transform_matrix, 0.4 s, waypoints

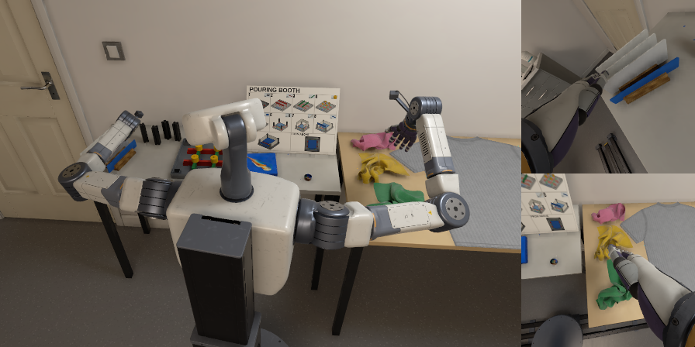R 541 -391 1074, -24 49 -84, 85 -31 -42, 28, tips 55 104 74, 26 141 100, 5 153 102, -18 145 98, -39 121 88. L 504 649 908, 0 1 -100, -7 -100 -1, 30, tips 56 -104 74, 27 -144 97, 4 -153 102, -18 -145 98, -40 -123 85. Base. Camera -561 -195 1846, 74 17 -65, 21 -98 -1
right matrix: 0.466 0.852 -0.239 0.541 0.817 -0.310 0.486 -0.391 0.340 -0.422 -0.841 1.074; gripper: 0.028; thumb: 0.055 0.104 0.074; index: 0.026 0.141 0.100; middle: 0.005 0.153 0.102; ring: -0.018 0.145 0.098; little: -0.039 0.121 0.088
left matrix: 0.998 -0.070 0.001 0.504 -0.070 -0.998 0.006 0.649 0.001 -0.006 -1.000 0.908; gripper: 0.030; thumb: 0.056 -0.104 0.074; index: 0.027 -0.144 0.097; middle: 0.004 -0.153 0.102; ring: -0.018 -0.145 0.098; little: -0.040 -0.123 0.085
base: 0.000 0.000 0.000

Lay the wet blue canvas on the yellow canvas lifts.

right matrix: 0.467 0.852 -0.236 0.540 0.816 -0.312 0.487 -0.392 0.341 -0.420 -0.841 1.075; gripper: 0.029; index: 0.027 0.143 0.098; little: -0.040 0.122 0.086
left matrix: 0.998 -0.070 -0.004 0.503 -0.070 -0.998 0.008 0.649 -0.004 -0.007 -1.000 0.909; gripper: 0.029; index: 0.027 -0.143 0.098; ring: -0.018 -0.144 0.098
base: -0.007 0.056 0.130
